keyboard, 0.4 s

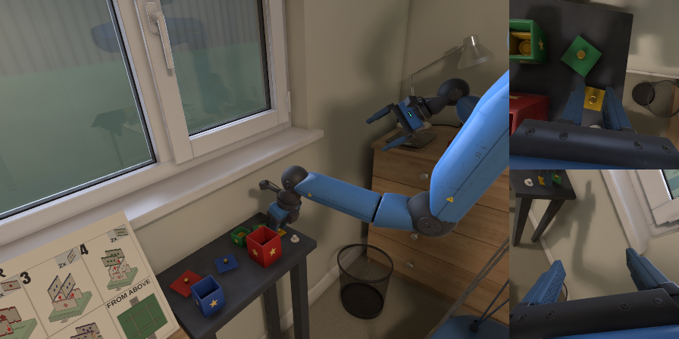R 365 331 885, -76 57 31, -28 -72 63, 94. L 13 567 759, -26 91 31, 77 0 64, 30. Base. Camera 593, -5 42 91, 99 11 0

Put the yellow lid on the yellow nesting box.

L> i1 j1
